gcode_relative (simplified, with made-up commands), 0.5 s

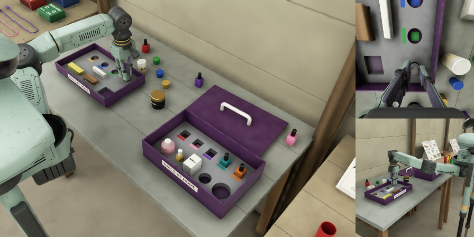R 694 311 56, 0 1 -100, 100 7 0, 20. Base. Camera 96 -632 914, 48 51 -71, 73 -68 1

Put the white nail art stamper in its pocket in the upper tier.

G91 G1 X0.2 Y-0.2 Z-10.7 A0.0 B0.0 C0.0 S15.6
